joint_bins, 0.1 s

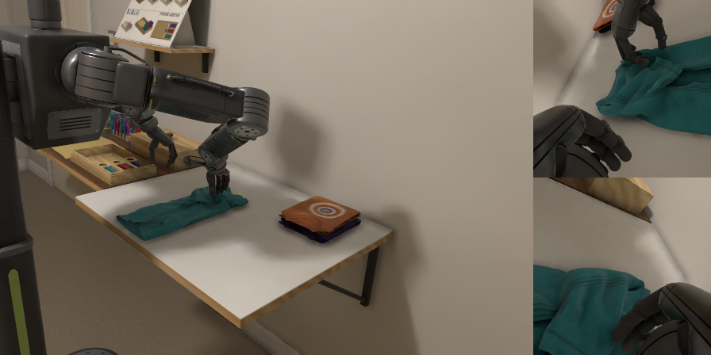R joints 78 30 -118 98 36 -33 60, 496 -44 833, -2 -1 -100, 76 65 -2, 26, tips 13 20 104, 18 59 105, 4 59 105, -10 59 102, -23 61 91. L joints 54 58 -80 119 51 -52 25, 438 160 892, -8 7 -99, -75 65 11, 34, tips 13 -16 104, 18 -62 105, 3 -63 105, -10 -63 102, -23 -64 92. Torso joints 781. Base. Camera -336 -1041 1385, 69 64 -35, 70 -71 7

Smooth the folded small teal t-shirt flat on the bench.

133 129 126 133 132 124 130 85 128 128 128 128 128 128 128 128 128 128 128 128 128 128 128 128 126 128 128 126 126 133 108 128 128 128 128 128 128 128 128 128 128 128 128 128 128 128 128 128 128 128
